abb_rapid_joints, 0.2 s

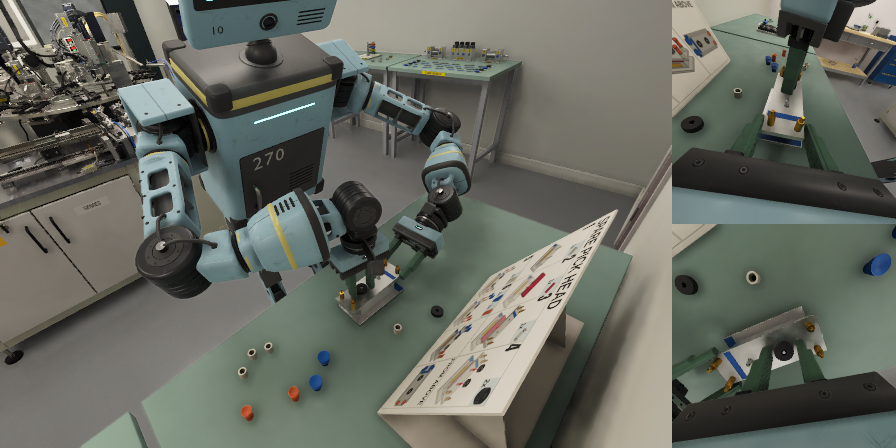R joints 90 24 -76 98 -108 97 80, 475 -81 911, 1 0 -100, -17 -99 0, 34. L joints 79 41 -83 95 -48 33 -78, 475 21 898, 2 -93 -37, -100 -2 -1, 54. Torso joints 455. Base. Camera 815 -382 1424, -64 48 -60, 64 76 -9
T_ROB_R: MoveAbsJ [90.2,24.0,-76.1,98.1,-108.1,97.2,80.2], vmax, fine, tool0;
T_ROB_R: g_MoveTo 34.2;
T_ROB_L: MoveAbsJ [78.9,40.5,-83.4,95.2,-47.9,32.8,-77.8], vmax, fine, tool0;
T_ROB_L: g_MoveTo 54.2;
Set_torso [454.5];
Set_base [0.0,0.0,0.0];

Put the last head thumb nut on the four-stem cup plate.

T_ROB_L: g_MoveTo 44.2;
